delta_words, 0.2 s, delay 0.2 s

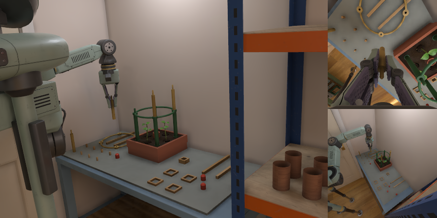R -253 311 1352, 0 100 -1, 99 0 11, 11. Base. Camera 543, -2 25 97, 100 7 0

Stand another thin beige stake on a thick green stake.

R right 93 up 42 away 17 ccw 11 close 3 B500500500
